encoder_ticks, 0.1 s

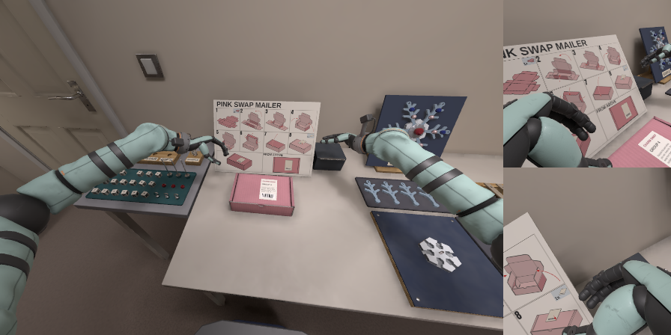R joints 61 54 -40 78 85 -44 101, 707 -200 177, 29 88 -38, 83 -43 -36, 33, tips 12 17 105, 17 62 105, 3 62 105. L joints 61 64 -45 91 122 -48 27, 588 158 174, -16 -67 -73, -93 34 -10, 33, tips 13 -17 104, 18 -62 105, 4 -62 105. Torso joints 199. Base. Camera 177 9 542, 71 8 -70, 10 -99 -2
2748,2667,1592,2932,3018,1552,3192,33,12,17,105,17,62,105,3,62,105,2738,2775,1537,3082,3437,1497,2360,33,13,-17,104,18,-62,105,4,-62,105,199,0,0,2048

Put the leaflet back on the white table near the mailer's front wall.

2748,2667,1592,2932,3017,1552,3192,32,13,17,105,17,62,105,3,62,105,2733,2787,1530,3068,3421,1545,2430,32,13,-17,104,18,-62,105,4,-62,105,199,0,0,2048
